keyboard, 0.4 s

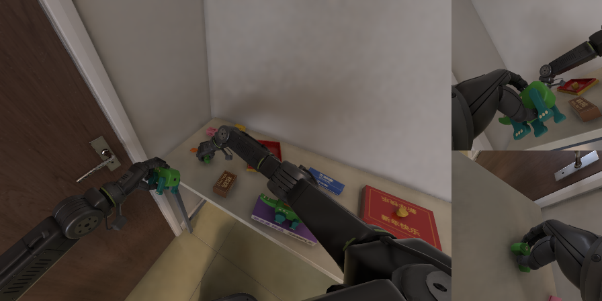R -90 567 530, -5 94 34, -99 0 -14, 19, tips 13 22 104, 20 54 105, 5 53 105, -9 33 52, -17 33 47. L -190 404 305, 52 70 49, -25 68 -69, 43, tips 13 -12 105, 19 -67 105, 5 -67 105, -7 -25 63, -16 -28 66. Base. Camera 586, 0 70 72, 100 0 0

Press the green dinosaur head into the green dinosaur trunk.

R> d8 r51 w3 k1 e2 j1 x15 thumb -1 1 0 ring 0 0 -1 little -1 0 -1 L> d2 r5 w2 k2 l2 x15
